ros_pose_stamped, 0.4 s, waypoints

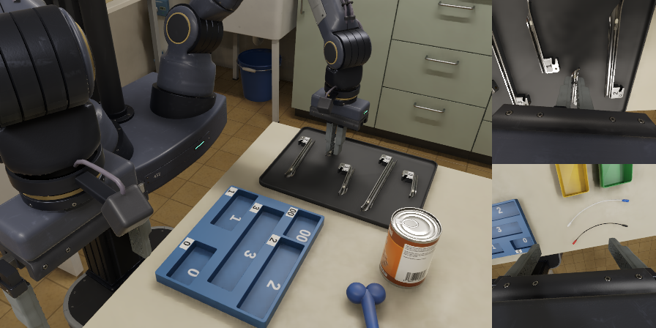R 485 -443 1070, 0 0 -100, 0 -100 0, 110. L 455 187 861, 0 0 -100, -100 2 0, 8. Camera 765 -590 1419, -46 66 -59, 82 57 -1
right_pose: {position: {x: 0.4851, y: -0.4431, z: 1.0704}, orientation: {x: -1.000, y: 0.000, z: 0.001, w: 0.000}}
right_gripper: {position: 0.1100}
left_pose: {position: {x: 0.4550, y: 0.1865, z: 0.8614}, orientation: {x: 0.699, y: -0.715, z: -0.001, w: 0.000}}
left_gripper: {position: 0.0080}

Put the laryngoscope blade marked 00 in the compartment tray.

right_pose: {position: {x: 0.4854, y: -0.4436, z: 1.0700}, orientation: {x: -1.000, y: 0.000, z: 0.000, w: 0.000}}
left_pose: {position: {x: 0.4916, y: 0.0388, z: 0.8829}, orientation: {x: 0.730, y: -0.683, z: -0.001, w: 0.001}}
left_gripper: {position: 0.0052}
